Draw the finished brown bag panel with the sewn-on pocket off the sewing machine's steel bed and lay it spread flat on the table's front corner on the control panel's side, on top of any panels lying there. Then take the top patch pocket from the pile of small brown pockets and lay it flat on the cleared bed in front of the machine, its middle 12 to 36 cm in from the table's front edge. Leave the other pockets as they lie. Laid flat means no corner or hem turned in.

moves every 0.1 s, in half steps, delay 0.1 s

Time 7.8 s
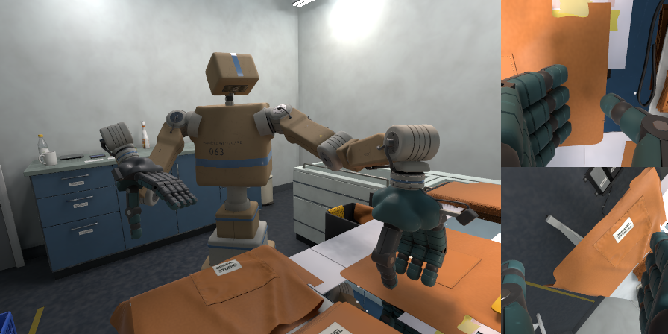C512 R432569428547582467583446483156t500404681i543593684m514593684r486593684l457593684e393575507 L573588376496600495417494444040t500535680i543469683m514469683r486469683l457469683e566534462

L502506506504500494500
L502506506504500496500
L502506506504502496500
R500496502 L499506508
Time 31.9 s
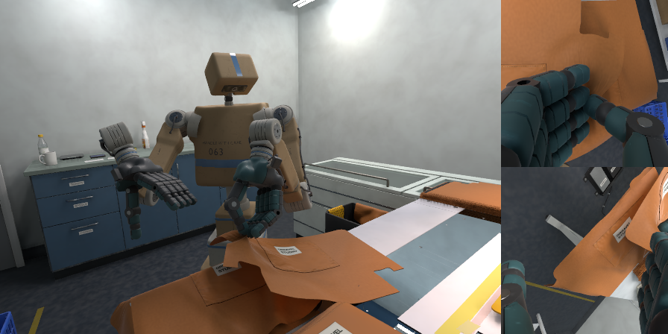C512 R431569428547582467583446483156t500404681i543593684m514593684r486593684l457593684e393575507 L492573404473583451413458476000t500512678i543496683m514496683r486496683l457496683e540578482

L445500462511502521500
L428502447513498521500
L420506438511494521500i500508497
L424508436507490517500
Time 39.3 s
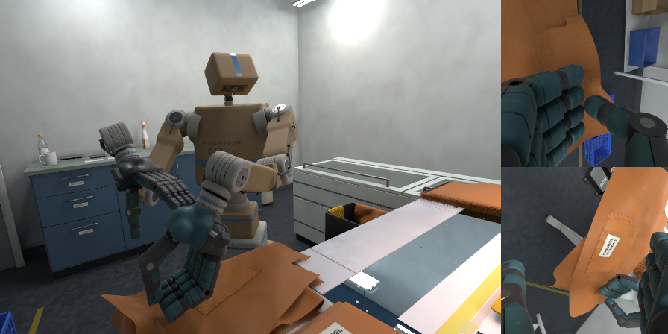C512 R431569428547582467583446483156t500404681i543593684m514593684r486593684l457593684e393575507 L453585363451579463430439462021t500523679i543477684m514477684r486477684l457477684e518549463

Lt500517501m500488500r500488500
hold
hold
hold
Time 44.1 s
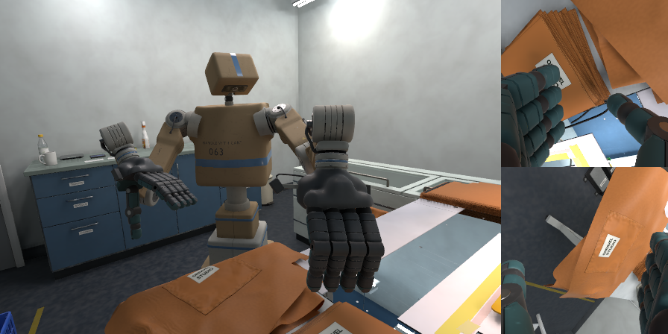C512 R432569428547582467583446483156t500404681i543593684m514593684r486593684l457593684e393575507 L534576360491595469492530595060t500544680i543459683m514459683r486459683l457459683e553541459

L530518502494492502500
L514506503
hold
hold
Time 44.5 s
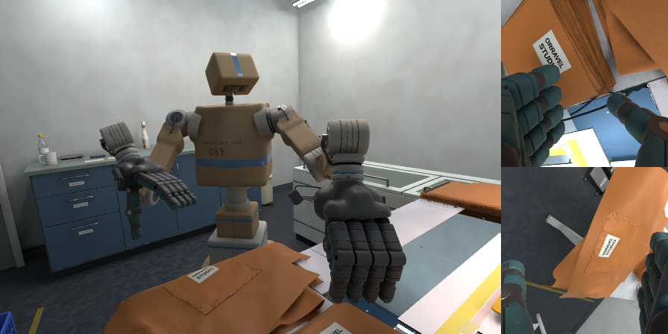C512 R432569428547582467583446483156t500404681i543593684m514593684r486593684l457593684e393575507 L540580360491593465487534593060t500544680i543459683m514459683r486459683l457459683e556544461

hold
hold
L498498504500504498500
L498502504500508496500
L498504504498508496500
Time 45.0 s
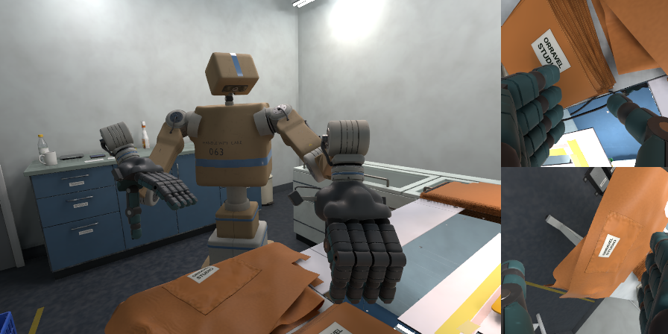C512 R432569428547582467583446483156t500404681i543593684m514593684r486593684l457593684e393575507 L540580360492594466490533594060t500544680i543459683m514459683r486459683l457459683e556544461

L498502504498508496500
L498502504500506496500
L496502504500506496500
L496502504500508496500
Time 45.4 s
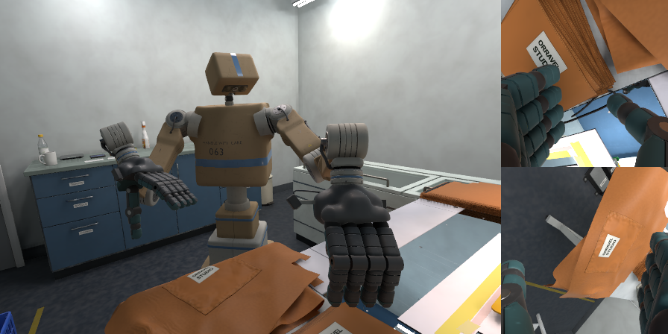C512 R432569428547582467583446483156t500404681i543593684m514593684r486593684l457593684e393575507 L540582360493594466496534594060t500544680i543459683m514459683r486459683l457459683e555544461

L498502504500508496500
L498502506498506496500
L495502508498504496500
hold
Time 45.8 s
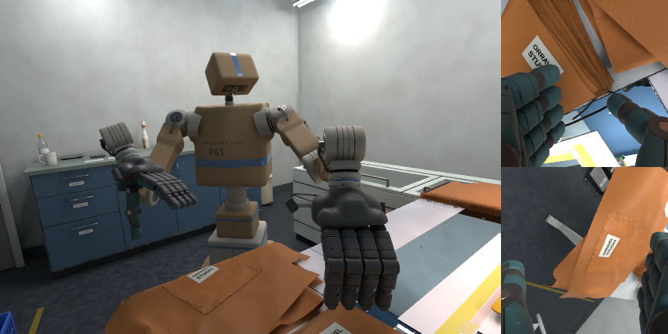C512 R432569428547582467583446483156t500404681i543593684m514593684r486593684l457593684e393575507 L539584360494594466502534594060t500544680i543459683m514459683r486459683l457459683e554546462

hold
L500496504
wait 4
L498494506
hold
hold
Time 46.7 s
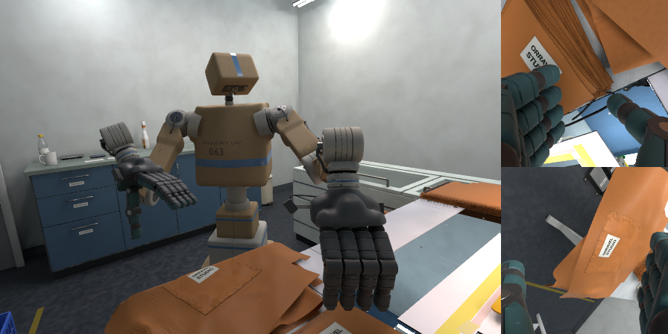C512 R432569428547582467583446483156t500404681i543593684m514593684r486593684l457593684e393575507 L539583360494594466502534594060t500544680i543459683m514459683r486459683l457459683e554546462

hold
L497500508
L499502512
L501502518
L502498522
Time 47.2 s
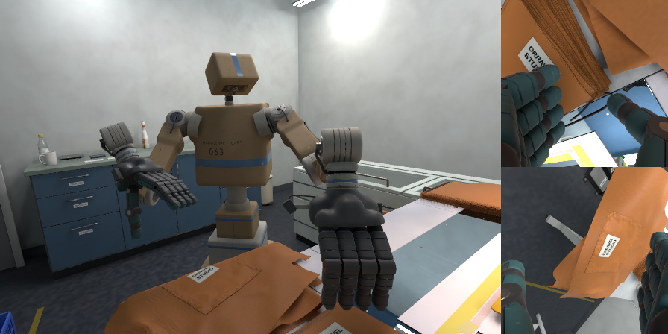C512 R432569428547582467583446483156t500404681i543593684m514593684r486593684l457593684e393575507 L539584362494594466502534594060t500544680i543459683m514459683r486459683l457459683e556548463

L502496524
L502498526
L500498526
L500500524
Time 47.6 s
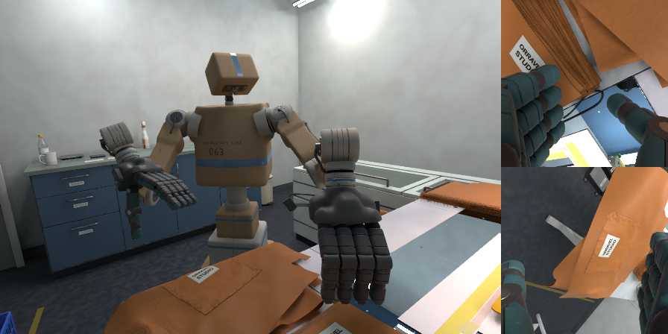C512 R432569428547582467583446483156t500404681i543593684m514593684r486593684l457593684e393575507 L540585367494594466502535594060t500544680i543459683m514459683r486459683l457459683e559552466

L501498518
L501496514500502498500t500497500i500503500m500503500r500503500l500503500
L499484510498510494500t500492500i500508500m500508500r500508500l500508500
L499478510495516492500t500492500
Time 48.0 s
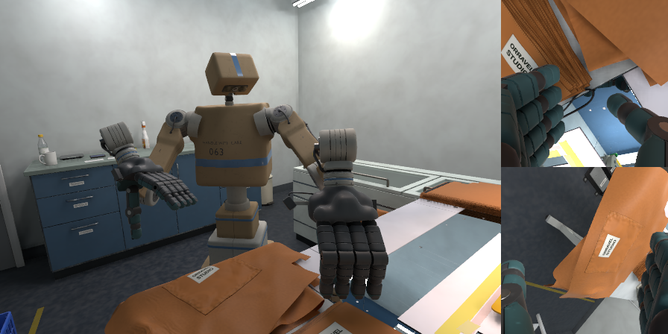C512 R432569428547582467583446483156t500404681i543593684m514593684r486593684l457593684e393575507 L540585370495594465504535594058t500543680i543460684m514460684r486460684l457460684e560554467

L497476508484512497500t500493499i500502500m500502500r500502500l500502500
L499484508474504502500t500498500i500502500m500502500r500502500l500502500
L502490506470500504500t500495500i500505500m500505500r500505500l500505500
L500496506468500504500i500505500m500505500r500505500l500505500
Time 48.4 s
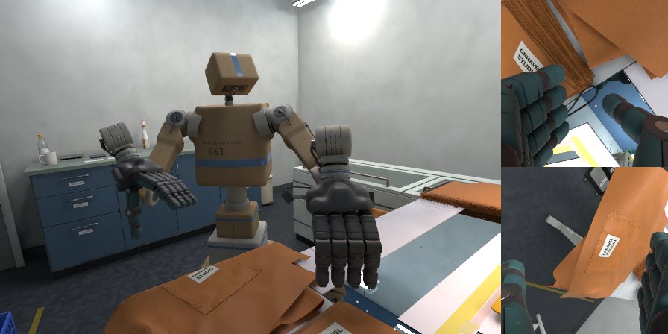C512 R432569428547582467583446483156t500404681i543593684m514593684r486593684l457593684e393575507 L540581371494588453511547587046t500537680i543466684m514466684r486466684l457466684e567560474

L498498504468500504500t500495500i500505500m500505500r500505500l500505500
L498502506470500504500t500492498i500503499m500503499r500503499l500503499
L498500504480500503500t500498500i500501500m500501500r500501500l500501500
Lt500495499i500502500m500502500r500502500l500502500
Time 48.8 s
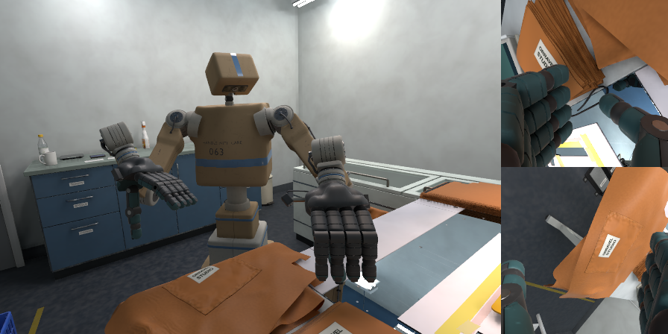C512 R432569428547582467583446483156t500404681i543593684m514593684r486593684l457593684e393575507 L540581371492575435509566575035t500532680i543471683m514471683r486471683l457471683e572569484

L498494502t500501501i500500501m500500501r500500501l500500501
hold
L500496502502498500500t500505501i500497500m500497500r500497500l500497500
L499498492512494501500t500509501i500491500m500491500r500491500l500491500
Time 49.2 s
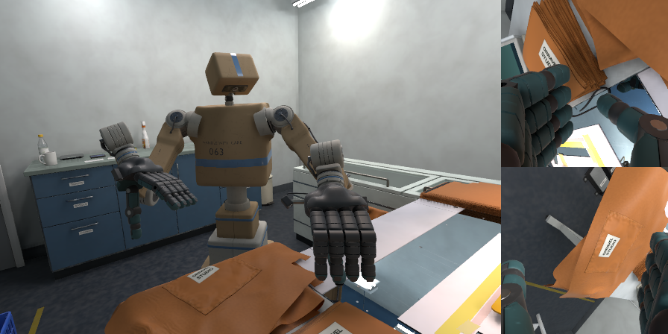C512 R432569428547582467583446483156t500404681i543593684m514593684r486593684l457593684e393575507 L540581371492574434509567574034t500531680i543471684m514471684r486471684l457471684e572569483

L493498481522490500500t500513500i500488500m500488500r500488500l500488500
L490498475526490498500
L490498477526490498500
L491496479526488498500
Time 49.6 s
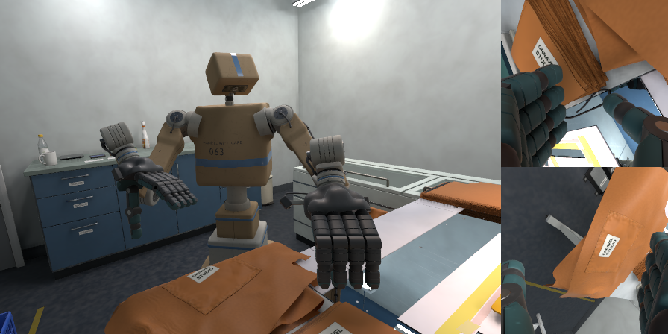C512 R432570427546582467583446483156t500404681i543593684m514593684r486593684l457593684e393575507 L539583366496584446504554584056t500542681i543460684m514460684r486460684l457460684e562561472

L493496479526488498500
L494498477526488498500
L491498479524488500500
L493496489514492499500
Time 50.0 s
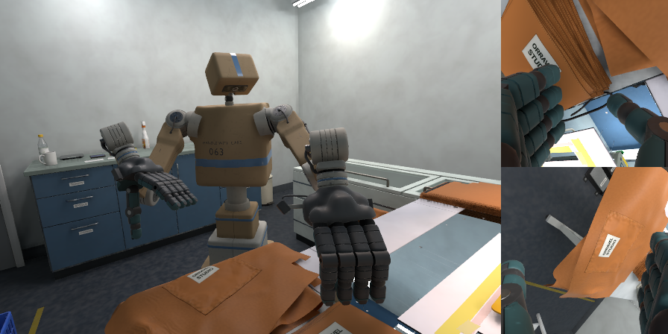C512 R432569428546582467583446483156t500404681i543593684m514593684r486593684l457593684e393575507 L538583361500593464497536593059t500544680i543459684m514459684r486459684l457459684e551546461

hold
L500496506
hold
hold
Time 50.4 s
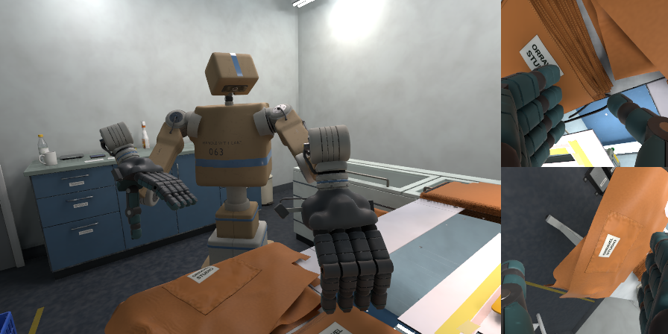C512 R432569428547582467583446483156t500404681i543593684m514593684r486593684l457593684e393575507 L538583360502595468495532595060t500544680i543459684m514459684r486459684l457459684e549544460

L498500504
L498504504
L500508504498500500500
L500508504
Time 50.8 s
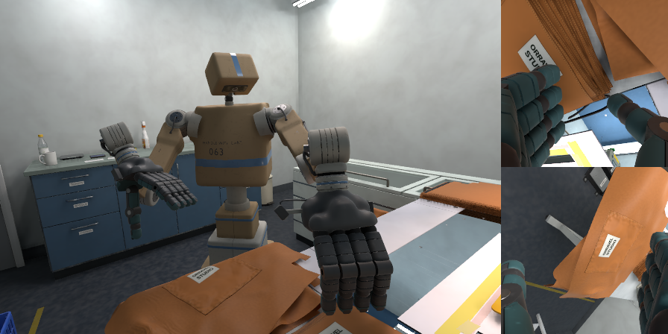C512 R432569428547582467583446483156t500404681i543593684m514593684r486593684l457593684e393575507 L537585360502595468495532595060t500544680i543459684m514459684r486459684l457459684e549545461

L500506504
L498506504
L498506504
L500506504
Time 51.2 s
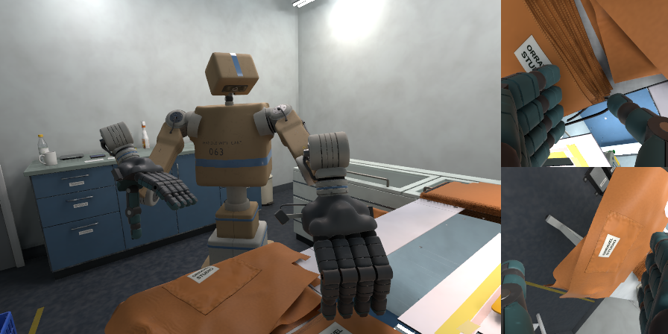C512 R432569428547582467583446483156t500404681i543593684m514593684r486593684l457593684e393575507 L537587360502594467495533594060t500544680i543459684m514459684r486459684l457459684e549547461

L500504504
L500504504
L500504504
L500504504
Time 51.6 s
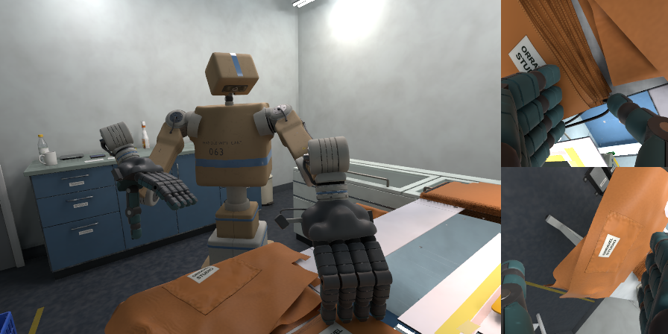C512 R432569428547582467583446483156t500404681i543593684m514593684r486593684l457593684e393575507 L538589360502594467495533594060t500544680i543459684m514459684r486459684l457459684e549547461

L498506504
L500494504
L500492504
hold
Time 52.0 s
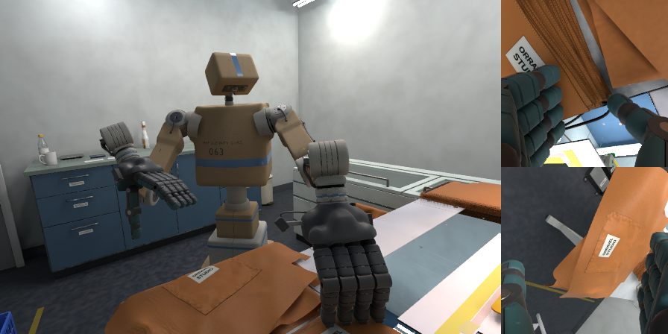C512 R432569428547582467583446483156t500404681i543593684m514593684r486593684l457593684e393575507 L538589360502594467495533594060t500544680i543459684m514459684r486459684l457459684e549548462

hold
hold
hold
L499498508
L499500512
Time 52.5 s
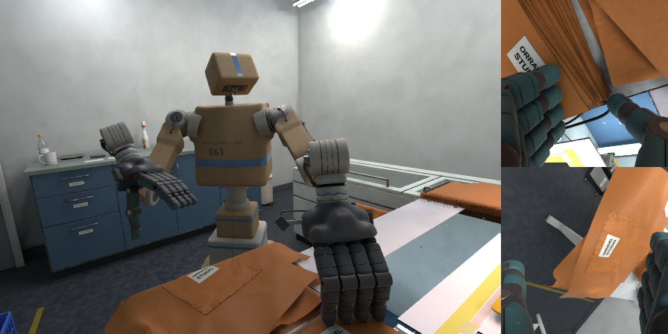C512 R432569428547582467583446483156t500404681i543593684m514593684r486593684l457593684e393575507 L538590360502594467495533594060t500544680i543459684m514459684r486459684l457459684e549548462

L501500518
L502500524
L502500526
L502500526
